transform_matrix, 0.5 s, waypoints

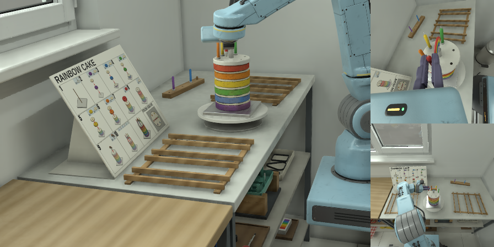R 456 -14 279, 30 -88 -37, -95 -31 -1, 8. Base. Camera -19 1576 570, 35 -88 -31, -94 -35 -5
matrix: 0.103 -0.949 0.297 0.456 -0.352 -0.314 -0.882 -0.014 0.930 -0.014 -0.366 0.279; gripper: 0.008
base: 0.000 0.000 0.000

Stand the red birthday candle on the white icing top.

matrix: 0.104 -0.950 0.294 0.453 -0.350 -0.311 -0.883 -0.016 0.931 -0.011 -0.365 0.269; gripper: 0.006
base: 0.000 0.001 0.000
